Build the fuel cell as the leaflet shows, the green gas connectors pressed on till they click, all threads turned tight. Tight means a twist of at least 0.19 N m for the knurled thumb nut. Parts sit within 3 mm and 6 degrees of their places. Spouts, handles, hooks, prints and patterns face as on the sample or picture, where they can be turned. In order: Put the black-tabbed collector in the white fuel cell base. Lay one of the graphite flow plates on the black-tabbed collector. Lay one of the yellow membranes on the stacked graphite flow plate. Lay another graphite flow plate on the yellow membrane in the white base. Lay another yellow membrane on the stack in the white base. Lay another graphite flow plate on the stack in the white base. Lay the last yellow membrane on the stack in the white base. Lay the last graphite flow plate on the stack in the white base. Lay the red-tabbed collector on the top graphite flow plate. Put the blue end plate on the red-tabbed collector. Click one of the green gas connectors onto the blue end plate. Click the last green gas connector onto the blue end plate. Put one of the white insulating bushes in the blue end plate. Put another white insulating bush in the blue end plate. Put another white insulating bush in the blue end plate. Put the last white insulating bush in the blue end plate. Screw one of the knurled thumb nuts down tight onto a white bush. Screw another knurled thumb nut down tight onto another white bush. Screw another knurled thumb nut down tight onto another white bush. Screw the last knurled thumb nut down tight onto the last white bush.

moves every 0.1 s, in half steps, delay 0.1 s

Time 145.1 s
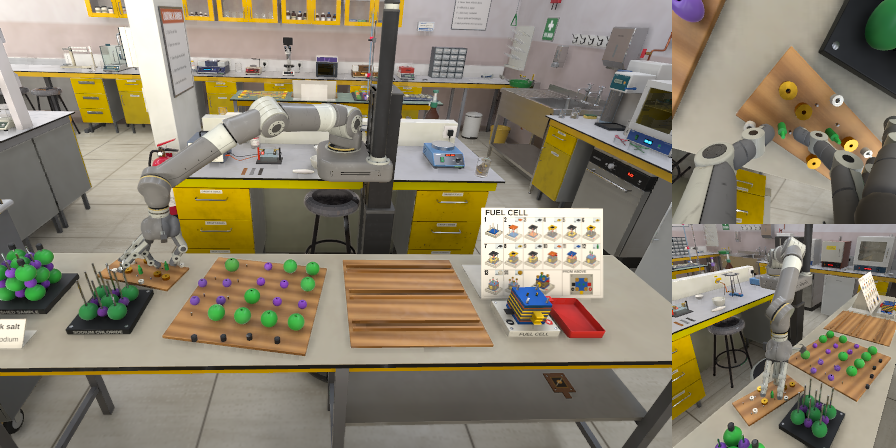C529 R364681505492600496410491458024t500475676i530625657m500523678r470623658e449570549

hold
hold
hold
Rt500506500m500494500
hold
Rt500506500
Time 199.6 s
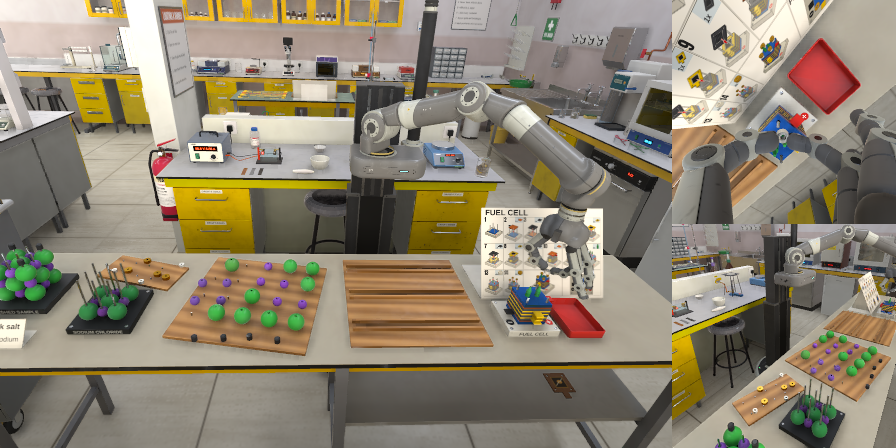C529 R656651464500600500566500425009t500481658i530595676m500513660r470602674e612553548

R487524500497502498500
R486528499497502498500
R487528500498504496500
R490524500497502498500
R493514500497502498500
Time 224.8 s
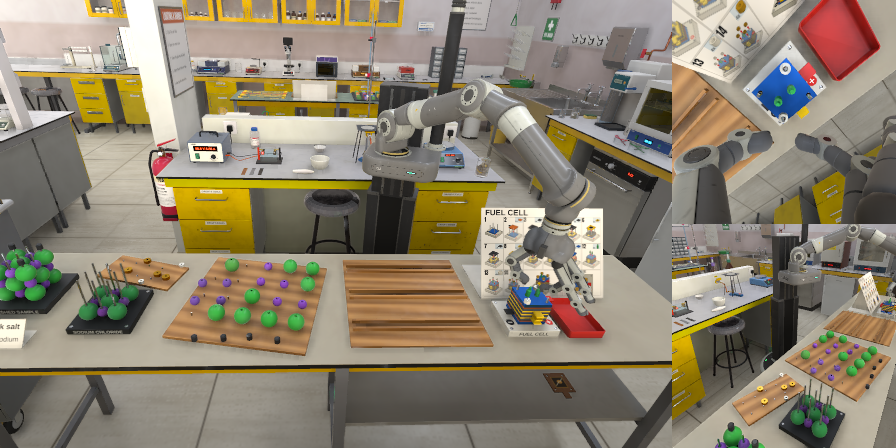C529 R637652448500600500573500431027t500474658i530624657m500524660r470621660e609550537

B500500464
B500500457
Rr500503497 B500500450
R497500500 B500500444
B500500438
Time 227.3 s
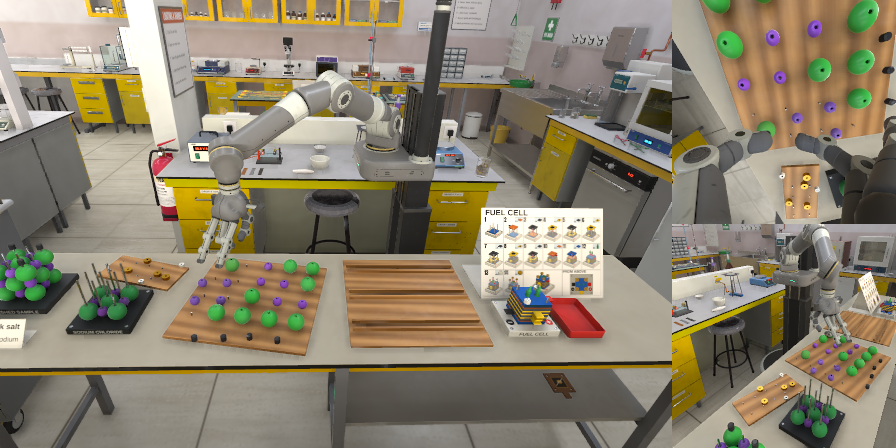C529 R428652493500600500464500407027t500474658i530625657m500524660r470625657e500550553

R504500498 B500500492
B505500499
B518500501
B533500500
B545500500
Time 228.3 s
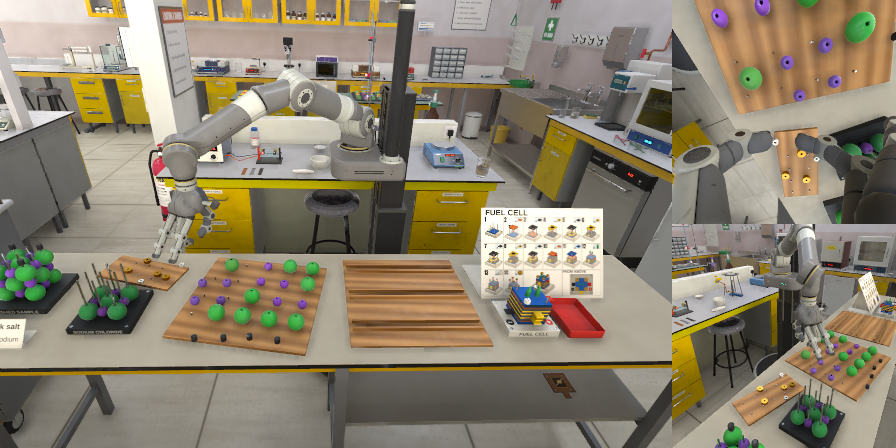C529 R396652495500600500461500408027t500474658i530625657m500524660r470625657e469550553

hold
hold
hold
hold
hold
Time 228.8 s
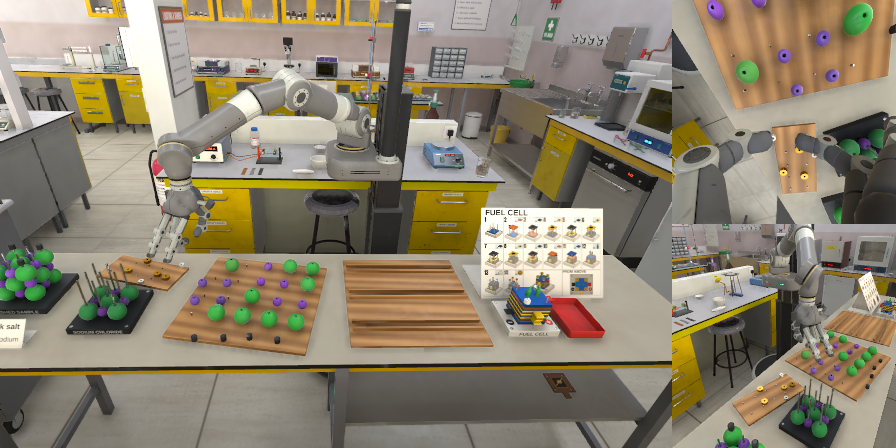C529 R394652495500600500461500408027t500474658i530625657m500524660r470625657e467550553

hold
hold
hold
R488510509500490500500
R477522518498478499500
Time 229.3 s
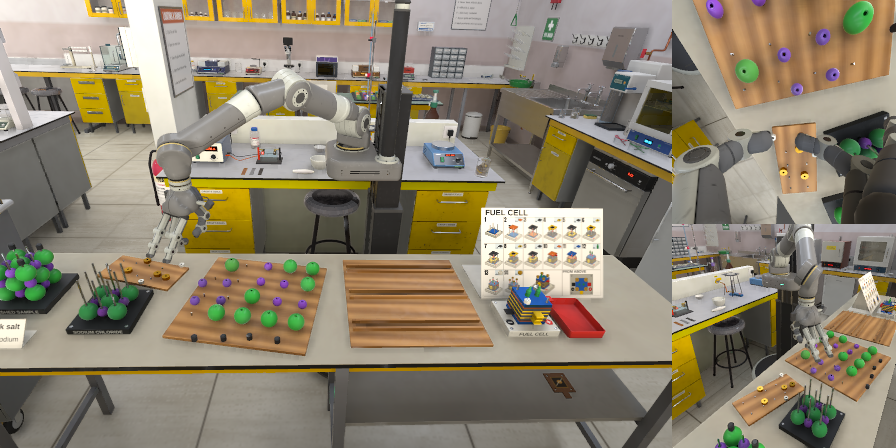C529 R394652495500600500461500408027t500474658i530625657m500524660r470625657e467550553

R467536525497472500500
R460540530497468500500
R462544531497464500500
R460544530496464499500
R461546529496464499500
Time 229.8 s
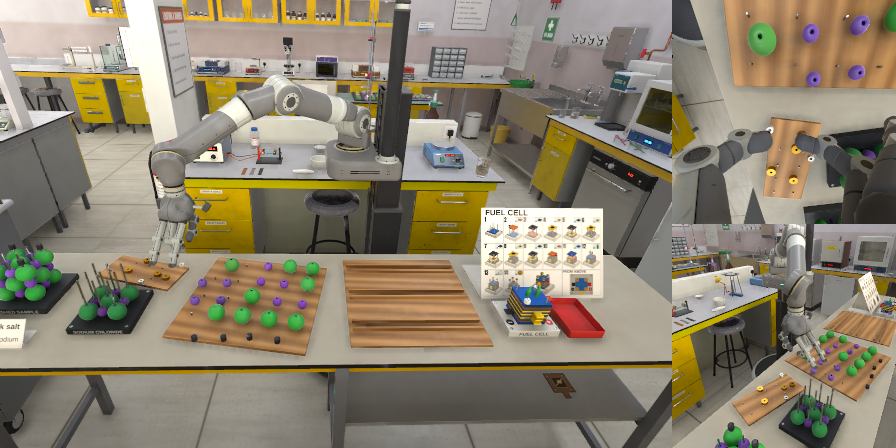C529 R385661502500600498488498401027t500474658i530625657m500524660r470625657e459555557

R463546527496464502500
R469548525496466502500
R473544520497470500500
R482534514499480502500
R495522504499490502500
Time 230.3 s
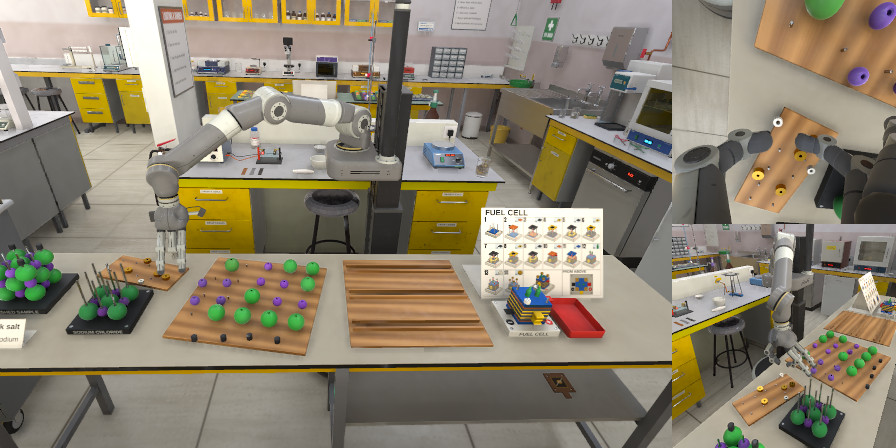C529 R376674509502600496521495402027t500474658i530625657m500524660r470625657e449565563

R500510500
hold
R499502502
hold
hold
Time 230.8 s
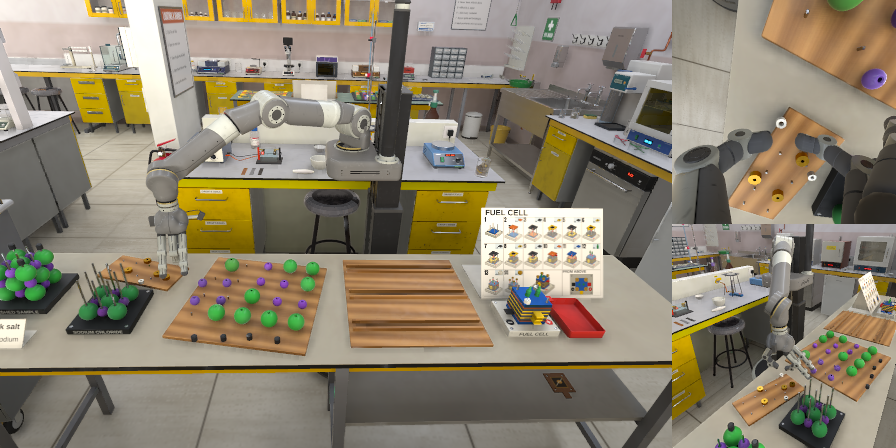C529 R375678509501600495526495404027t500474658i530625657m500524660r470625657e448567563

hold
R502514501
R503528502
R503534502
R502530501
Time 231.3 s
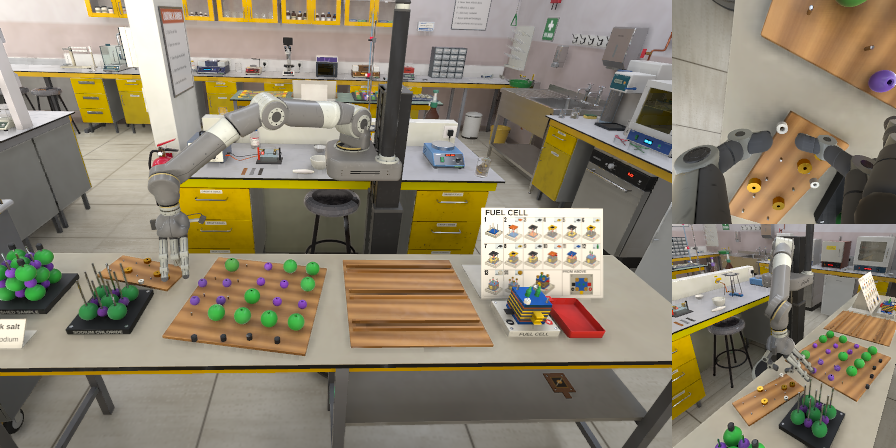C529 R375682510501600495526495403027t500474658i530625657m500524660r470625657e448569563

R500524500
R500516500
hold
hold
hold
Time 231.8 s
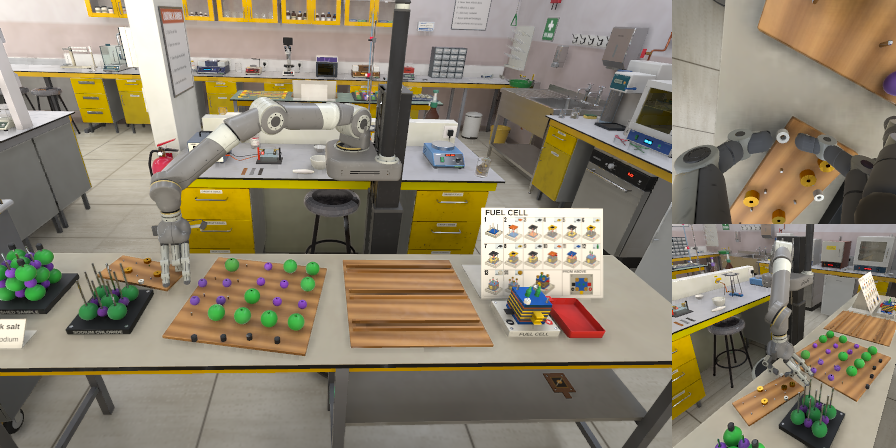C529 R375687510501600495526495403027t500474658i530625657m500524660r470625657e447572563

R500500500t500505500m500495500
hold
Rt500505500m500495500
Rt500504500m500494500
Rm500495500
Rt500503500m500495500
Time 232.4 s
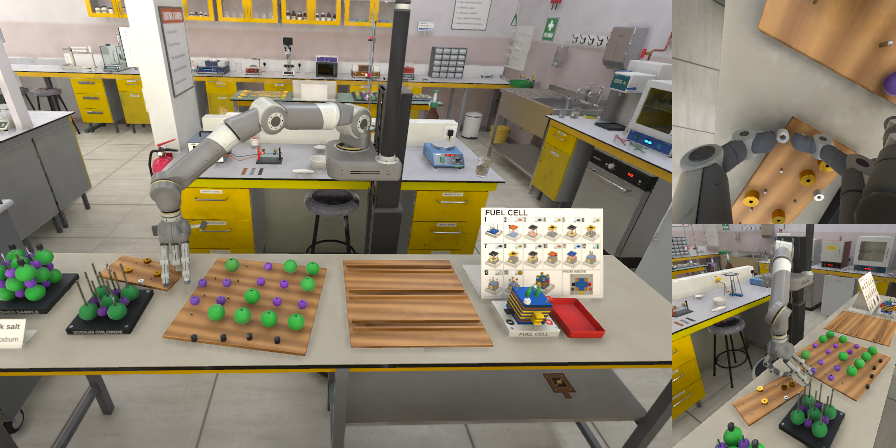C529 R375687510501600495526495403016t500479658i530625657m500518660r470625657e447572563

Rt500504499m500494499
Rt500504500m500494500
Rt500500499m500499499
Rt500501498i500498502m500496497r500497502
Rt500503497i500494505m500494496r500493506
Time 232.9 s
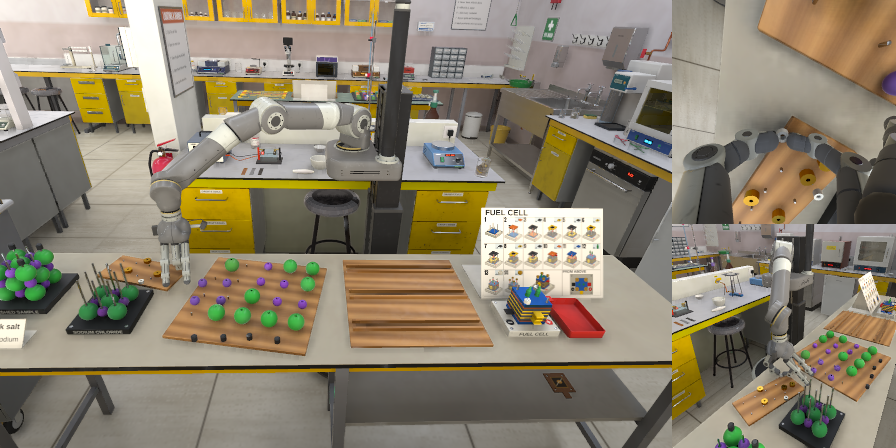C529 R375686510501600495526495404009t500481659i530625657m500513661r470625657e447572563

Ri500493506r500493506
R500494500t500505498i500492506m500493497r500492506
R500486500i500492506r500492506
R503466500500494500500i500492506r500492506
R506440499502488501500i500492505r500492505
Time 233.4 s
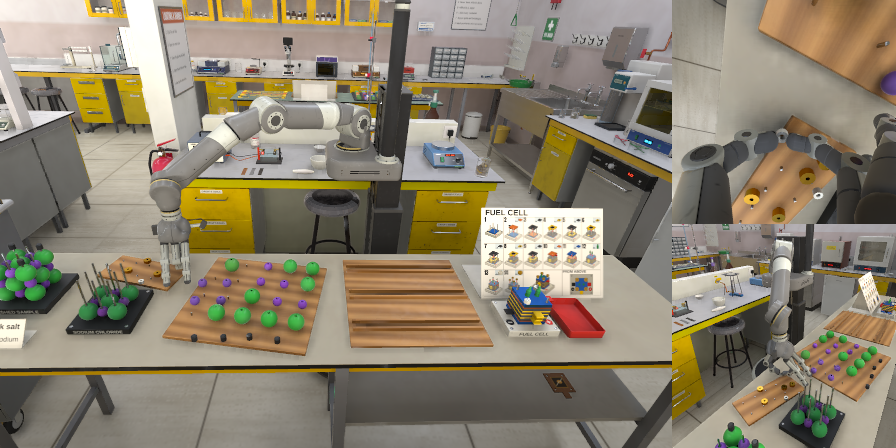C529 R375685510501600495526495403009t500481658i530616664m500513660r470615664e447571563

R516420495502482501500i500492505r500492505
R530406490503474502500i500492505r500492505e533428492
R541402485506470502500i500492505r500492505
R546406482504470501500i500492505r500492504
R541422485504474501500i500492504r500493503
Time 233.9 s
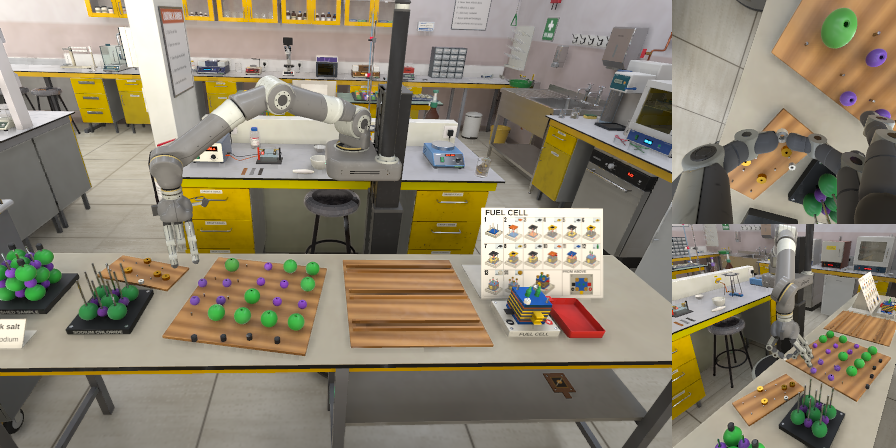C529 R381663507500600497545498411009t500481658i530604672m500513660r470603672e454553562

R531444488506480499500
R520468493504488498500r500496502
R508488496i500497501
hold
hold
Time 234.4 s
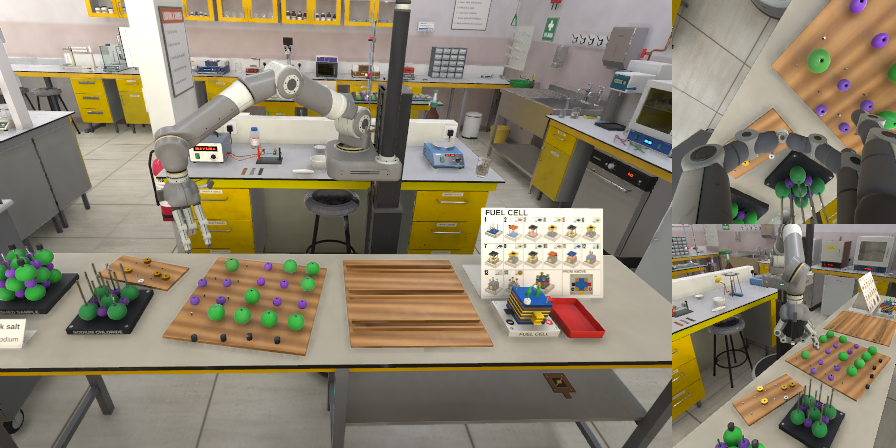C529 R389650505500600500559500419009t500481658i530596676m500513660r470595676e460544563

hold
B499500501
B492500509
B482500521
B478499526
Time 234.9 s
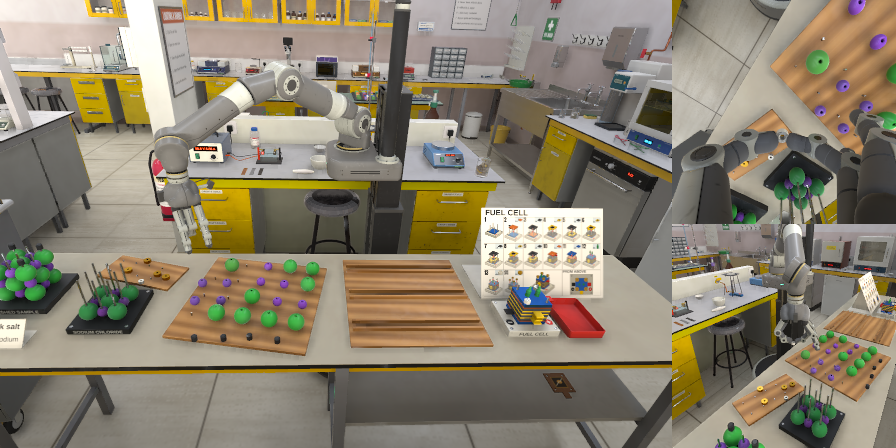C529 R390651504501600500559500419009t500481658i530594676m500513660r470594677e461545562

B485500519
B495500507
B500500506
R495502504 B501500514
B500500523
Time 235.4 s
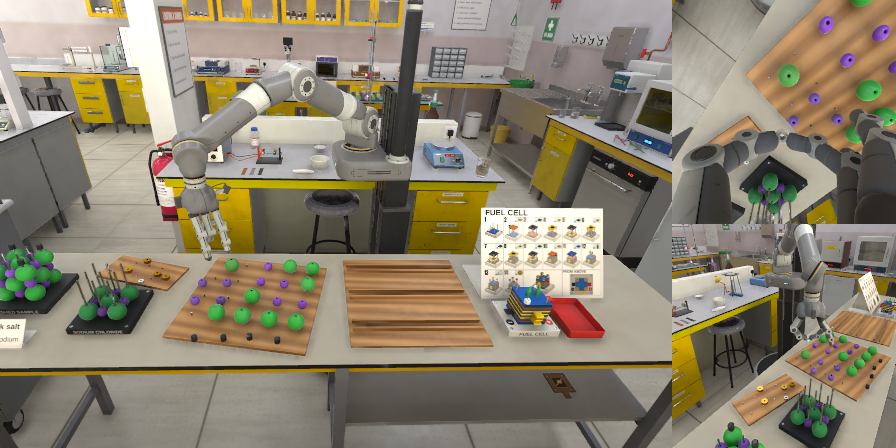C529 R404651496500600500564500423009t500481658i530594676m500513660r470594677e472545558

R505498496 B500500531
R500500500 B500500538
R500500500 B500500544
B500500550
B500500556
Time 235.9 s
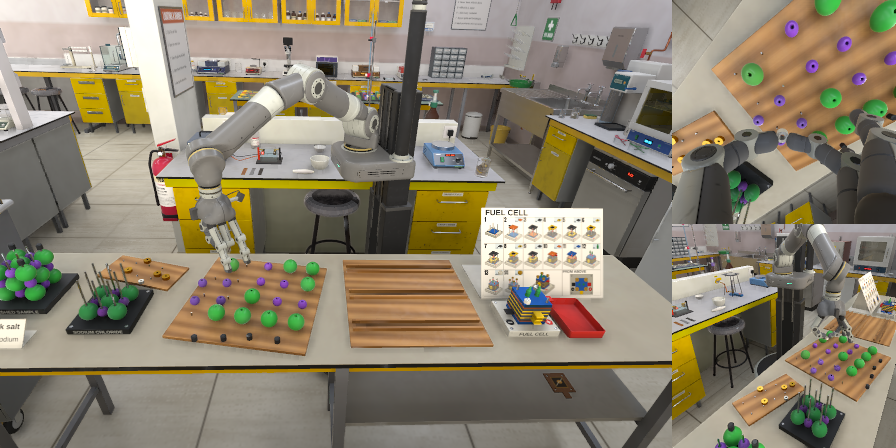C529 R423650479501600500573500432009t500481658i530594676m500513660r470594677e481544550

R500500500 B500500562
B500500566
R503498500 B500500570
B500500574
B500500577
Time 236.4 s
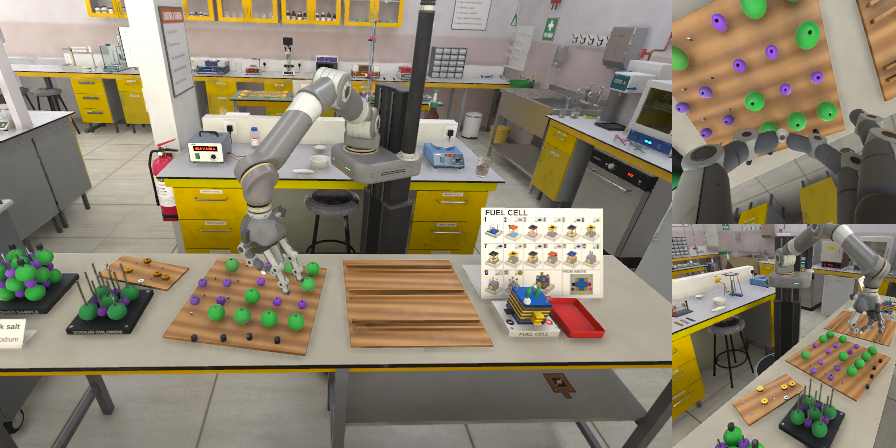C529 R462650454500600500588500452009t500481658i530594676m500513660r470594677e501545537

R500500500 B500500578
B500500580
B500500581
B500500581
B500500580
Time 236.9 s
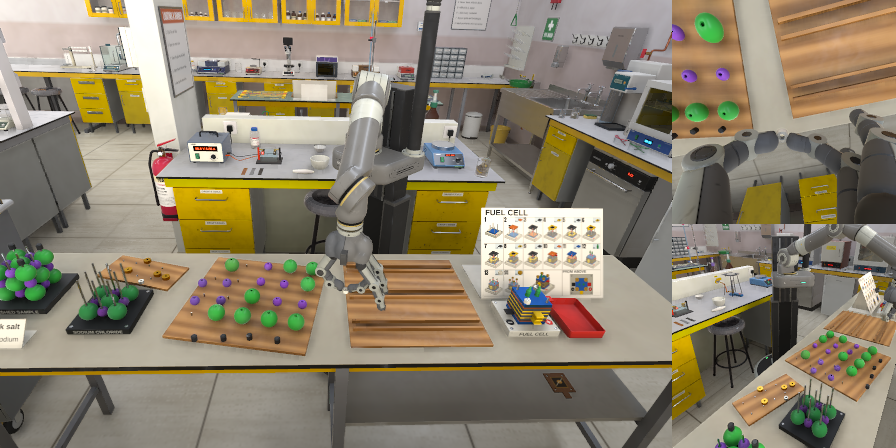C529 R519650437500600501598500481009t500481658i530594676m500513660r470594677e531545528

B500500579
B500500577
B500500575
B500500571
B500500566
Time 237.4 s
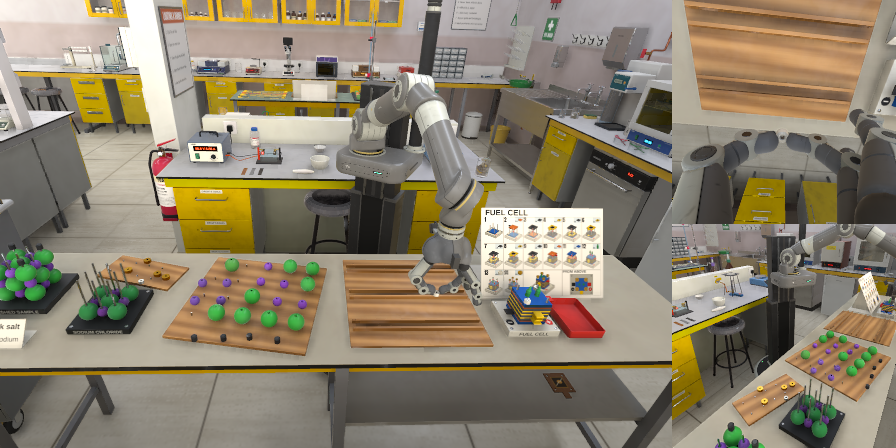C529 R576650439500600501599500511009t500481658i530594676m500513660r470594677e560545529

B500500562
B500500557
R497500500 B500500551
B500500544
B500500538
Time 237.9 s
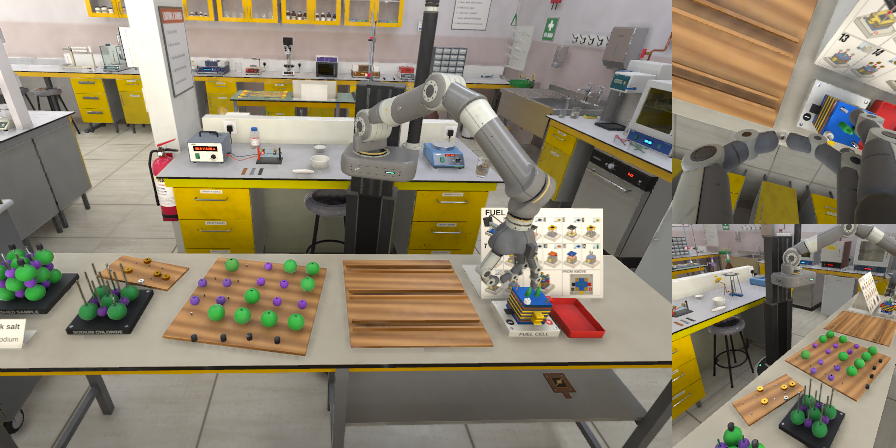C529 R619650452500600500594500534009t500481658i530594676m500513660r470594677e582545536

B500500531
R498500499 B500500524
B500500517
R496498499 B500500509
hold
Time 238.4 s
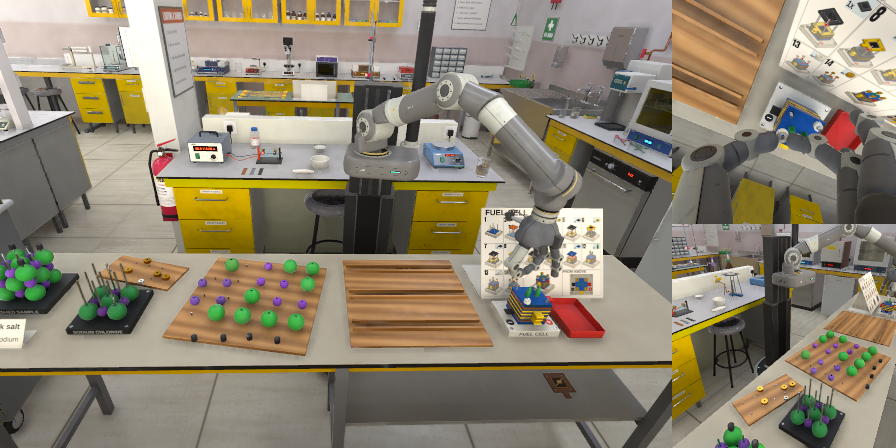C529 R637650461500600500590500544009t500481658i530594676m500513660r470594677e592545541

R498500499
hold
hold
hold
R500508503501498498500
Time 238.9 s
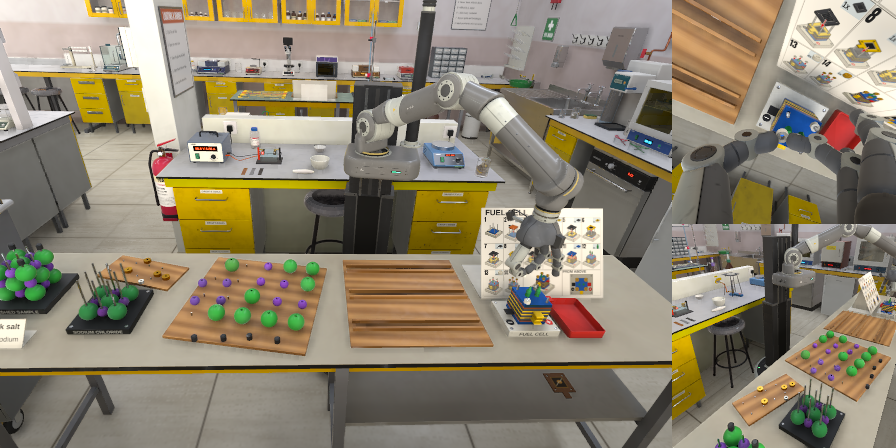C529 R638650461500600500590500545009t500481658i530594676m500513660r470594677e592545541

R501516506502496497500
R501524508501494496500
R501528508501492496500
R501526508501492496500
R501522508501492496500
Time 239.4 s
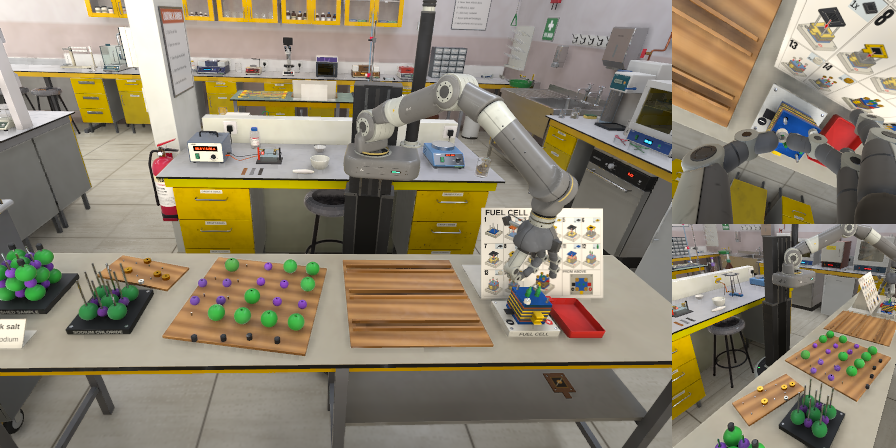C529 R638655463503600502587497549009t500481658i530594676m500513660r470594677e591545540

R501514506
R500506503501498498500
hold
hold
hold
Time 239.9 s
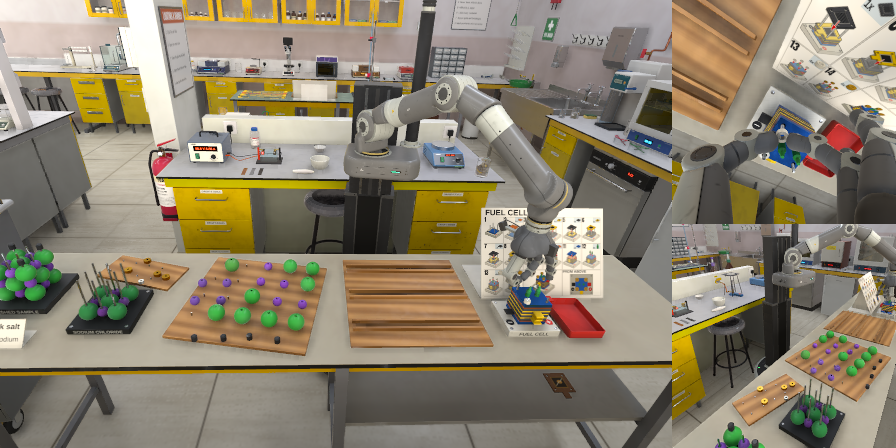C529 R638659464505600503585495552009t500481658i530594676m500513660r470594677e590546539

R502500501499500502500
R503502500
R503504500500500503500
R502504501499500504500
hold
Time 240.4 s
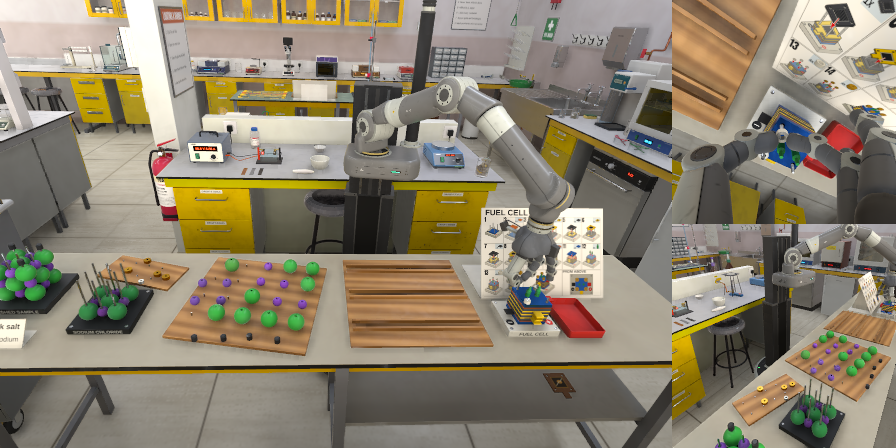C529 R639659464503600502585496552009t500481658i530594676m500513660r470594677e591547539

R499504502
R497508500
R498512499
R500512500
R500512500
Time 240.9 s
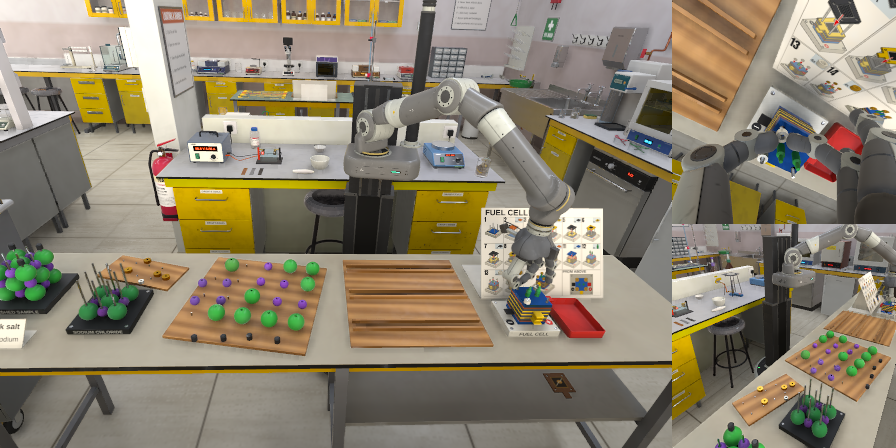C529 R639662464502600502585497552009t500481658i530594676m500513660r470594677e592548539

R500514500
R498516499
R500512500
R500504500
hold
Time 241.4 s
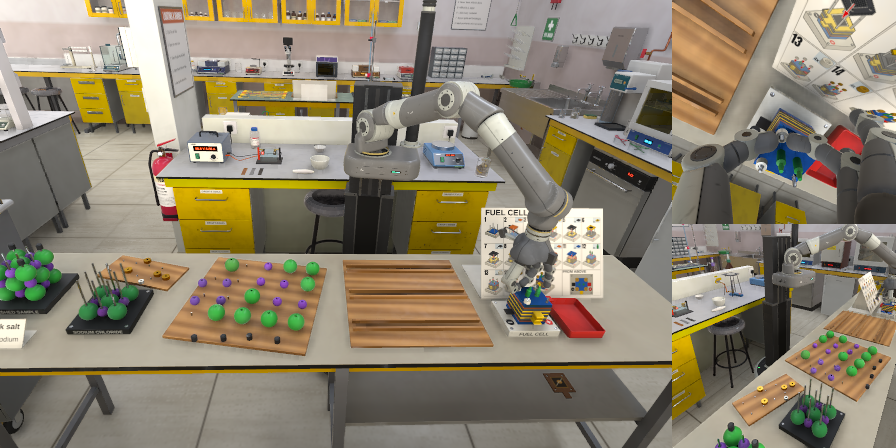C529 R639665464502600502585497552009t500481658i530594676m500513660r470594677e593550538

hold
R500498500t500503498m500494497
R499494502t500501499m500498499
R499484502t500499500m500501500
R500470500t500498500m500502500
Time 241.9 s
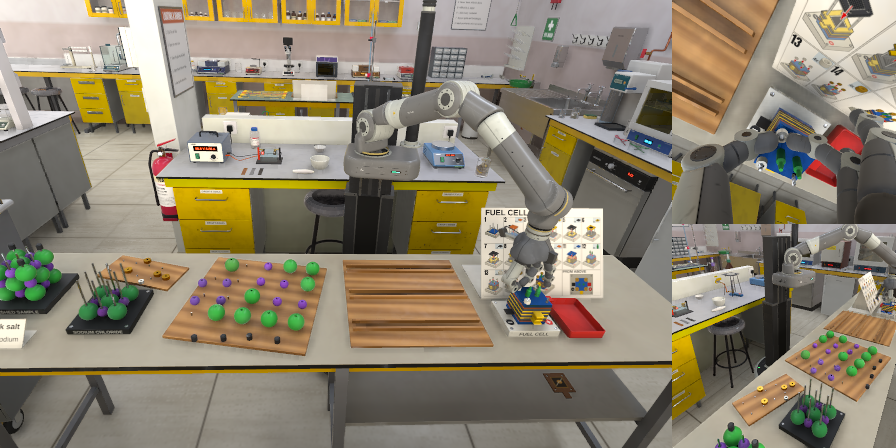C529 R639664464502600502585497552009t500481658i530594676m500513660r470594677e592550538

R504444501499492502500t500496500m500504500
R509424504498484503500t500492500i500511494m500511500r500511494
R516432509498484503500t500494500i500520489m500509500r500517491
R518454509499488502500i500520489r500517491
R513480502499492502500t500499500i500515490r500516489
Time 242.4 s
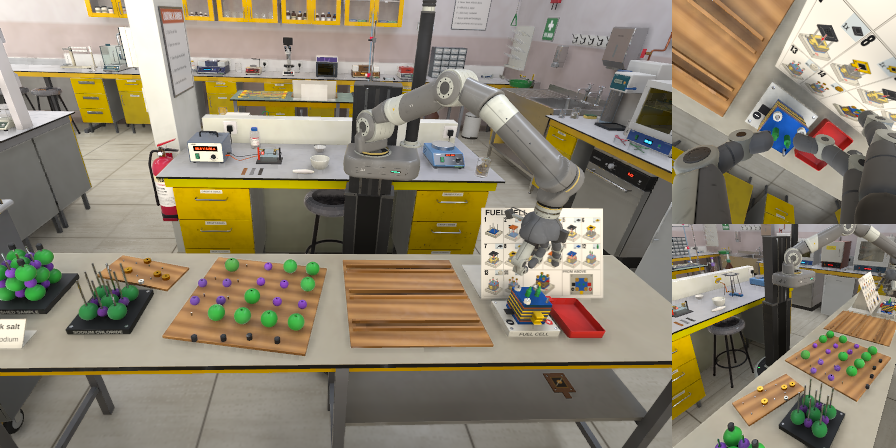C529 R642648465500600500580500560025t500474658i530608669m500522660r470606671e592542542

R504494501i500512491r500514489
Ri500509493r500511491
Ri500507495r500508494
hold
Ri500501499 B500500497
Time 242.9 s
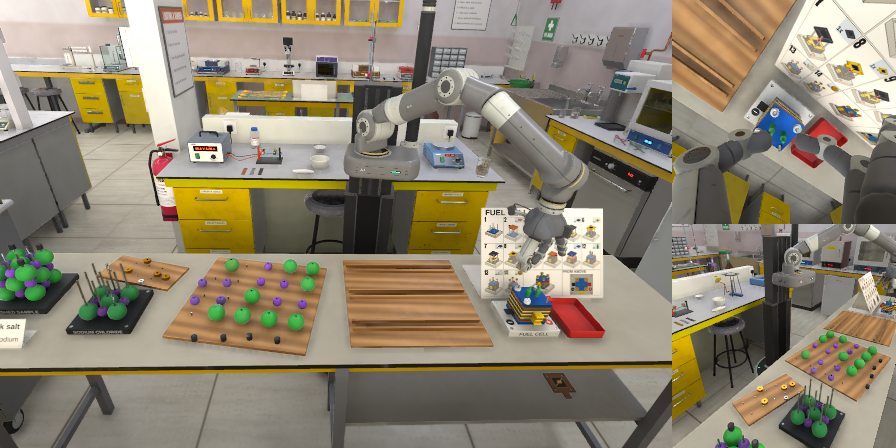C529 R643647466500600500578500562026t500474658i530624658m500523660r470624657e592542543

B500500490
Ri500502498 B500500482
B500500474
R497500498 B500500467
Ri500503497 B500500461
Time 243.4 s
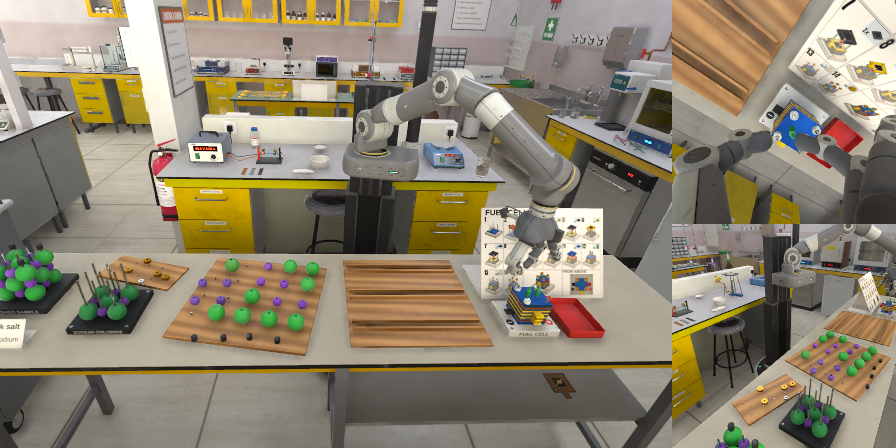C529 R632647460500600500582500557026t500474658i530623659m500524660r470625657e588542540

B500500455
B500500449
R497500500 B500500443
B500500438
B500500434
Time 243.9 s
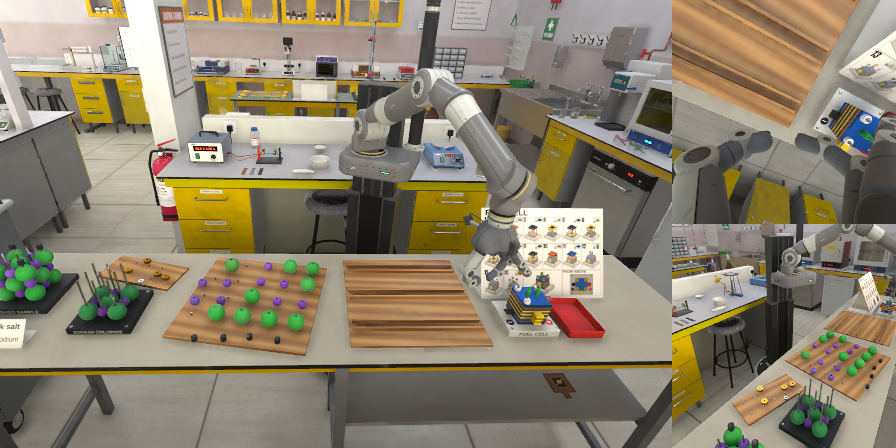C529 R598647445500600500592500540026t500474658i530623659m500524660r470625657e571542533

B500500430
R500498500500502500500 B500500426
B500500424
R497500500 B500500422
B500500419
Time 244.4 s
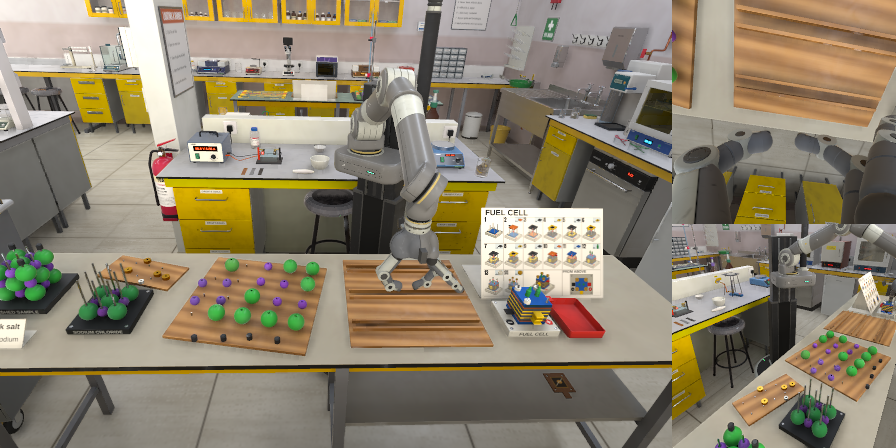C529 R545647437500600500599500512026t500474658i530623659m500524660r470625657e545542529

B500500418
B500500419
B500500419
B500500420
B500500421
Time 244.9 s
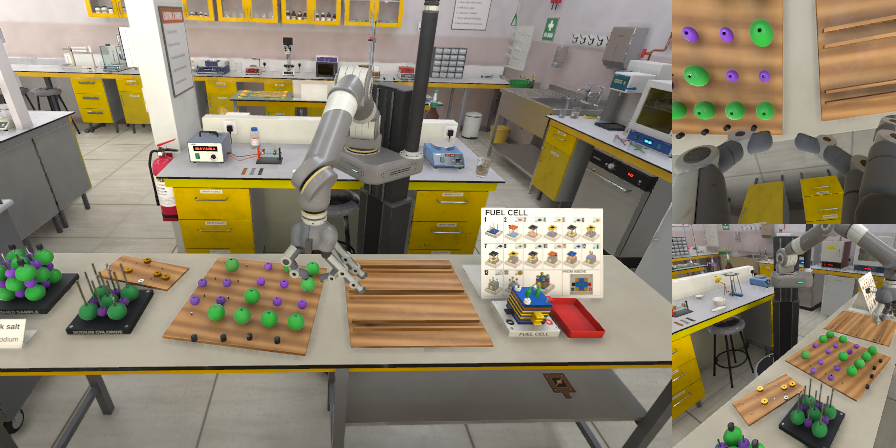C529 R486647446500600500598500480026t500474658i530623659m500524660r470625657e515542533

B500500424
B500500427
B500500431
B500500435
B500500439
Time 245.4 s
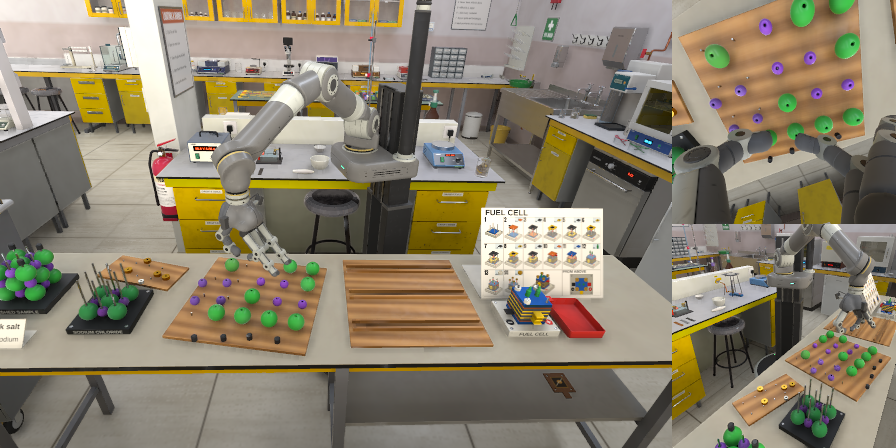C529 R437647469500600500588500453026t500474658i530623659m500524660r470625657e489542545

B500500445
R503500500 B500500451
B500500457
B500500463
R501498498 B500500470
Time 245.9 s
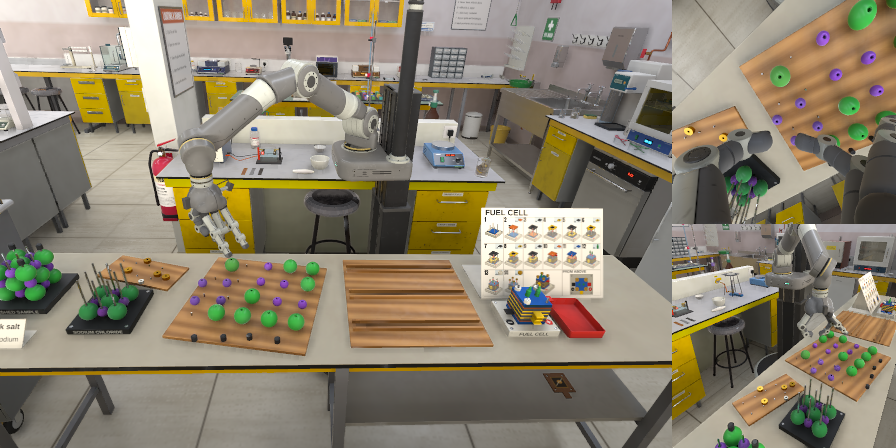C529 R409647493500600500578500437026t500474658i530623659m500524660r470625657e474542558

B500500477
R501500498500498500500 B500500484
R502500497 B500500491
B503500498
B511500500
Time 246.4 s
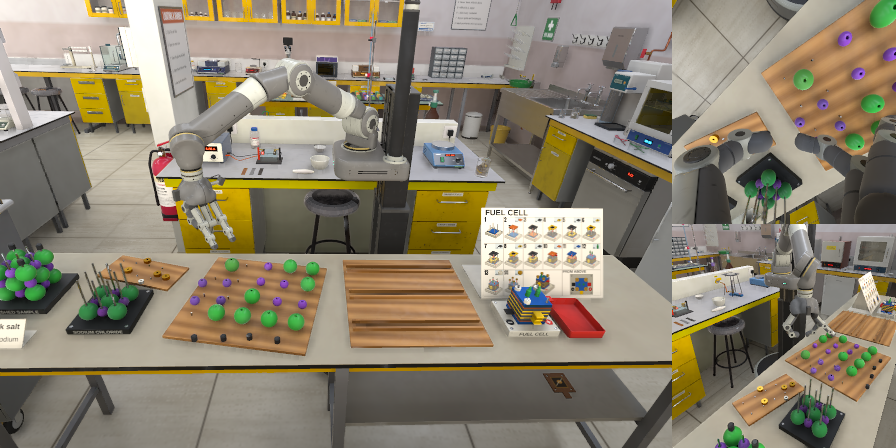C529 R401647501500600500574500433026t500474658i530623659m500524660r470625657e469542564

B524500500
B537500500
B548500500
B555500500
R499500502 B559500500
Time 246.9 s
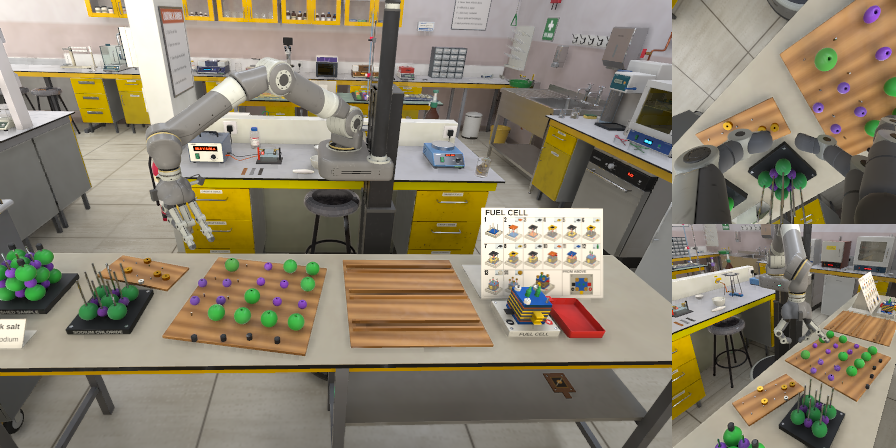C529 R382647500500600500574500433026t500474658i530623659m500524660r470625657e453542563

B560500499
B557500499
B551500499
B543500500
B532500500
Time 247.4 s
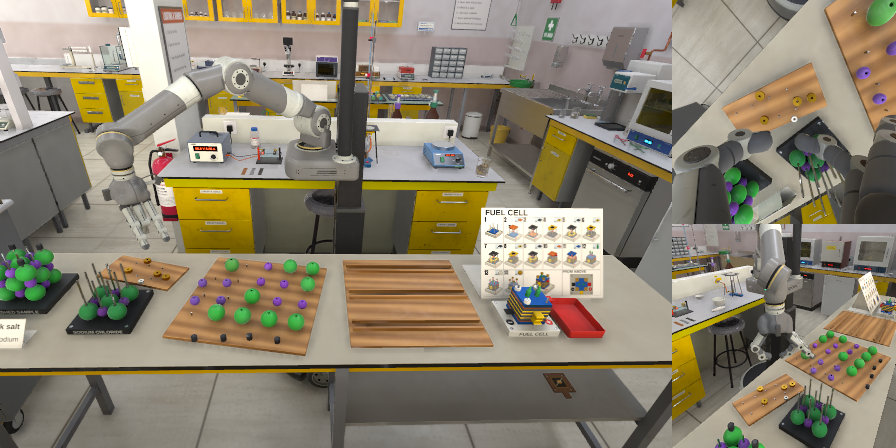C529 R350647499500600500574500432026t500474658i530623659m500524660r470625657e421542562

B519500500
hold
hold
hold
hold
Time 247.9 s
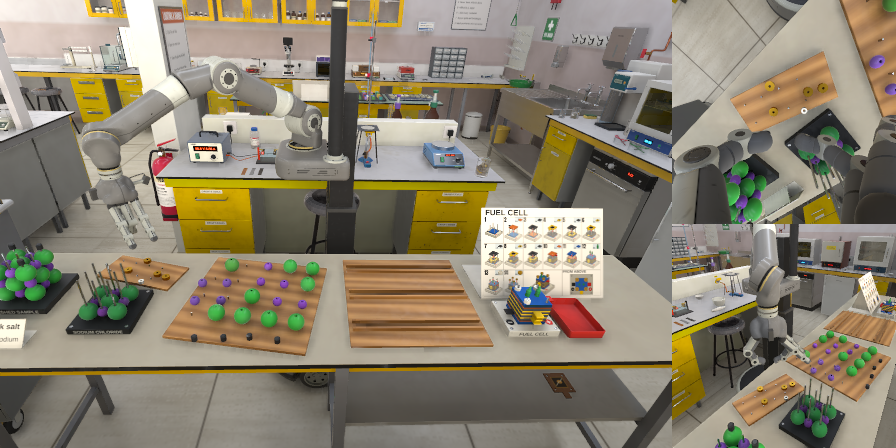C529 R344647499500600500574500432026t500474658i530623659m500524660r470625657e412542561

hold
hold
hold
hold
R503516492500492500500
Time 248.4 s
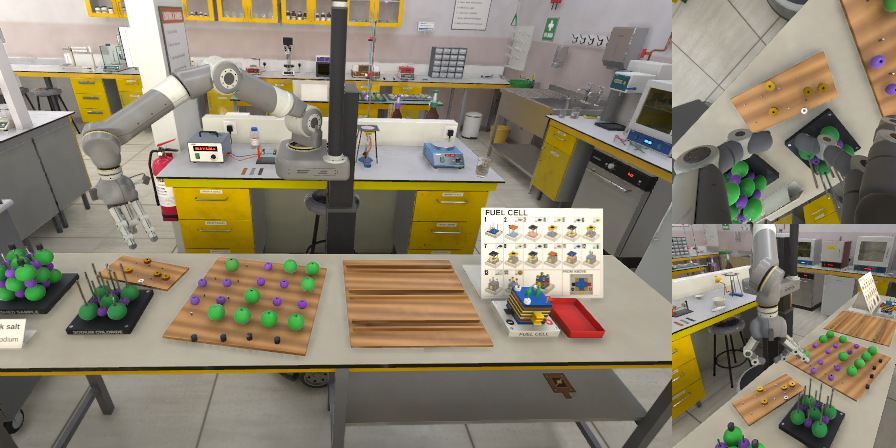C529 R344647499500600500574500432026t500474658i530623659m500524660r470625657e412542561

R510534483500482497500
R517556473500474497500
R519570467498468496500
R522576464498464496500
R519576464497464498500
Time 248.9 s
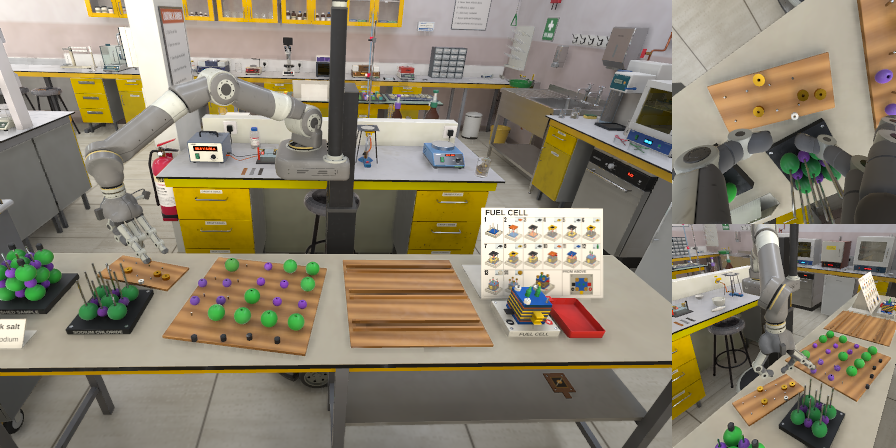C529 R348660492503600500587497451026t500474658i530623659m500524660r470625657e410550558

R517572470497468498500
R513562480497472498500
R508542489496482499500
R502524497497492500500
R500510500
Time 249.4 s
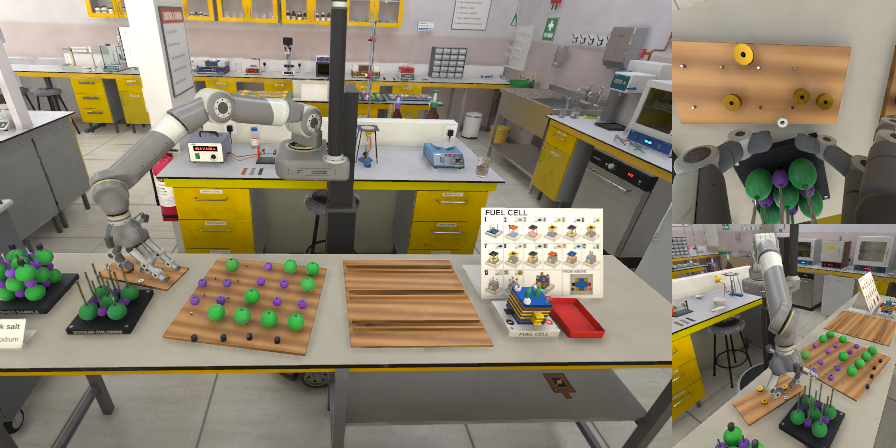C529 R351677486505600499596495474026t500474658i530623659m500524660r470625657e406564554

R500504500
hold
hold
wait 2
R502514501
R502528504
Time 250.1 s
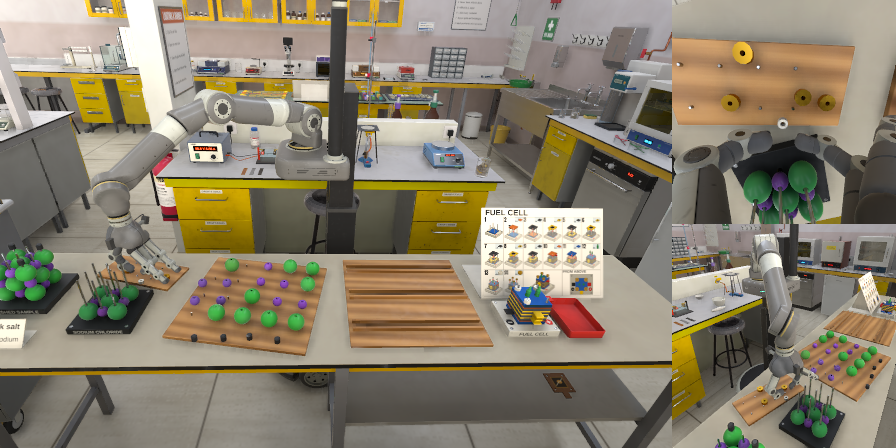C529 R351678486505600499597495474026t500474658i530623659m500524660r470625657e406565554

R500536503
R500532500
R502524501
R500514500
R500508500
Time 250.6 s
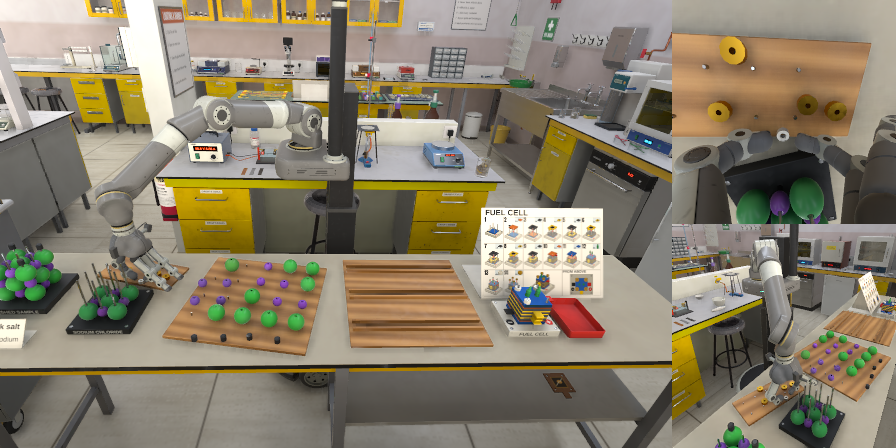C529 R352686487505600499597495474026t500474658i530623659m500524660r470625657e405570553

hold
hold
hold
Rt500505500i500502498m500495500
hold
Rt500505500m500495500
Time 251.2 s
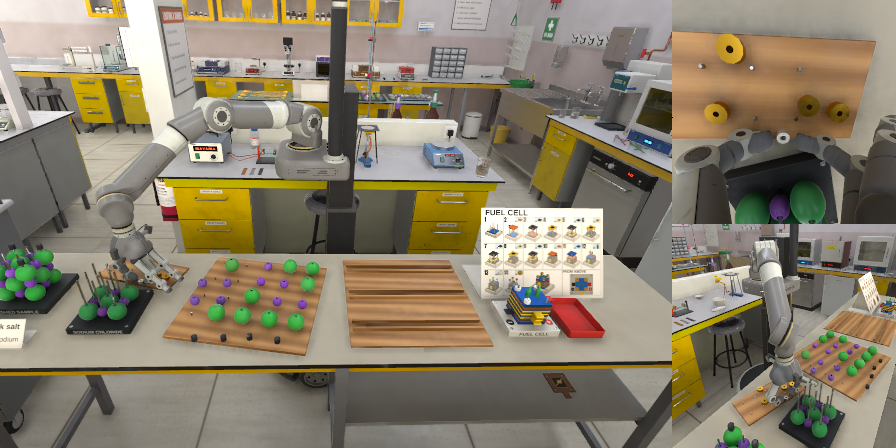C529 R352687487505600499597495474023t500475658i530622659m500522660r470625657e405570553

Rt500504500m500494500
Rt500503500m500495500
Rt500503500m500494500
Rt500504499m500494499
Rt500504499m500498499
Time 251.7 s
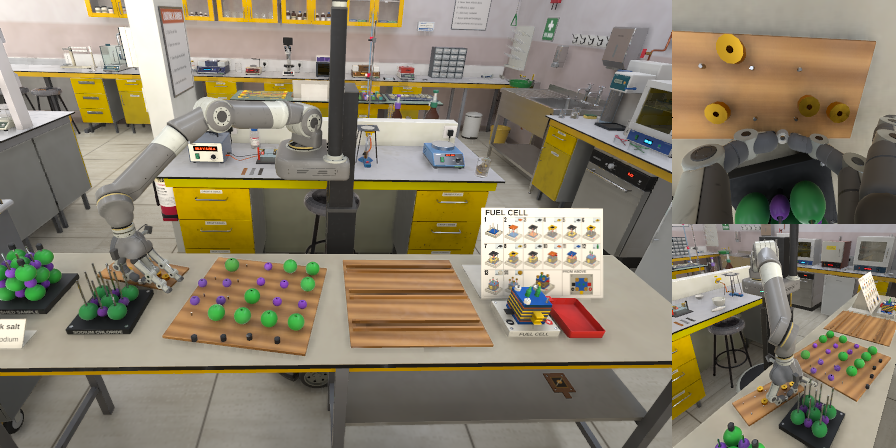C529 R352687487505600499597495474010t500480659i530622660m500514661r470625657e405570553

Rt500501498m500498498
Rt500502498i500499500m500495497r500497503
R500496500t500502498i500495504m500493497r500492507
R500486500t500504498i500493506m500492497r500491508
R502468501500498500500i500494505r500491507
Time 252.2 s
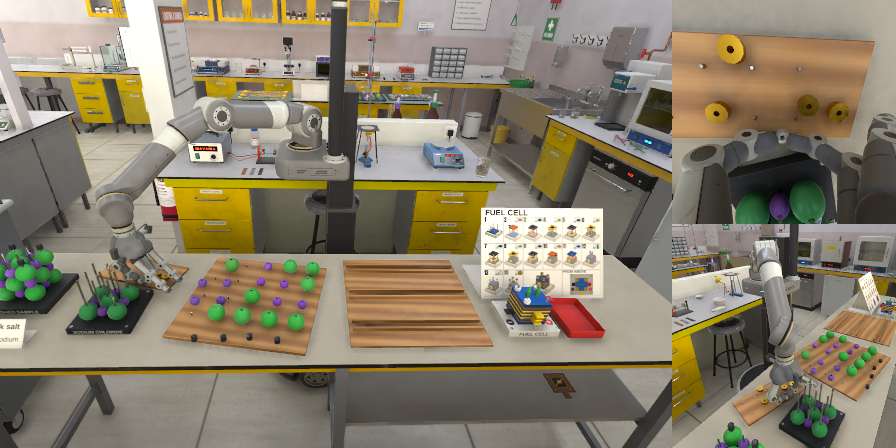C529 R352686487505600499597495474009t500481658i530616665m500513660r470620661e405570553

R503446500500492500500i500495503r500491506
R508424499500488503500i500496503r500493505
R518408499502482504500i500498501r500492505
R528400496502480504500i500501499m500493496r500492505e534424505
R532402494502480504500e538428506
